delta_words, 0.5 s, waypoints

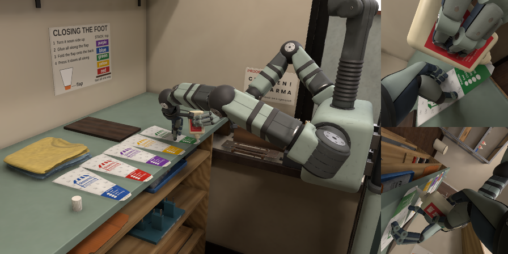R 40 450 1250, -94 32 15, -18 -6 -98, 22, tips 13 19 105, 16 54 106, 4 53 105, -11 53 102. L -30 519 1288, -1 100 2, -21 2 -98, 39, tips 12 -14 104, 17 -65 105, 3 -65 105, -11 -66 102. Base. Camera 1331, 2 35 94, 100 -4 0

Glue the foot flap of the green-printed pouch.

R left 6 down 2 near 9 tipaway 0 close 15t502534486i501481492m501489495r500497499 L down 4 tipaway 0 open 1t501500500m500500500r500500500 B500500500
